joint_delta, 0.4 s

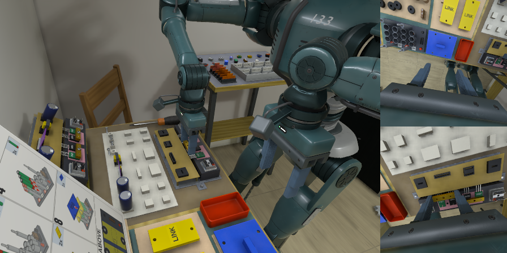R joints 93 16 -111 104 -93 69 -92, 386 -19 77, 0 0 -100, 0 -100 0, 51. L joints 95 73 -87 132 -83 95 -121, 329 274 216, 0 0 -100, 0 -100 0, 62. Torso joints 429. Base. Camera 609 520 534, -32 -76 -56, -94 35 6

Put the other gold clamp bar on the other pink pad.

R496505489578466496579497 B500500500
